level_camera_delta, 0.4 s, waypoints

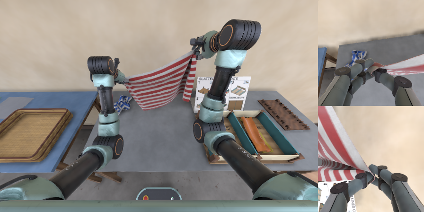R 175 194 531, -14 46 88, 5 -88 47, 0, tips 0 -4 145, 12 3 148, -12 3 146. L -214 370 530, -1 75 67, 98 13 -13, 0, tips 0 4 145, 12 -3 148, -12 1 146. Base. Head 0 48. Camera 727, 0 74 67, 100 0 0

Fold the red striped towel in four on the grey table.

R516556502486511506500t500528481i500473484m500476486 L499498503501514512501t500472481i500525485m500522486 B500500500
